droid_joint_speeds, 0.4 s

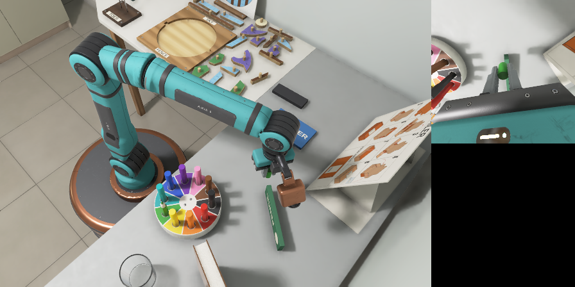R joints 2 0 97 1 82 51, 663 -18 135, 0 1 -100, 80 61 1, 20. Base. Camera 704 -513 1027, -22 50 -84, 92 39 -1

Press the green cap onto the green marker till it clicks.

[0.27, -0.26, 0.12, 0.00, 0.14, -0.52, 1.00, 0.000, 0.000, 0.000]
